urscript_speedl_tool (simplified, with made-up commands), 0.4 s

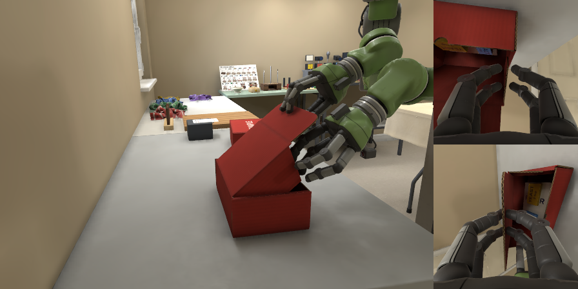R 165 125 692, -85 51 -12, 51 86 8, 0, tips 18 -7 146, 18 6 143, -18 5 146, -18 -8 144. L 160 212 551, -79 61 -11, 18 5 -98, 15, tips 18 16 146, 18 -15 146, -18 -15 146, -18 15 146. Base. Camera 346, -1 28 96, 100 4 0

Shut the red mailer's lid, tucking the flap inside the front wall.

right: speedl(in_tool([-0.001, 0.000, -0.001, 0.01, -0.01, 0.00]), a=5)
right: rq_move(255)
right: set_thumb([0.000, 0.000, 0.000])
right: set_index([0.000, 0.000, 0.000])
right: set_middle([0.000, 0.000, 0.000])
right: set_ring([0.000, 0.000, 0.000])
left: speedl(in_tool([-0.044, 0.146, 0.014, -0.02, 0.37, 0.02]), a=5)
left: rq_move(182)
left: set_thumb([0.000, 0.018, 0.000])
left: set_index([0.000, -0.025, 0.000])
left: set_middle([0.000, -0.024, 0.001])
left: set_ring([0.000, 0.025, 0.000])
set_base([0.000, 0.000, 0.000])
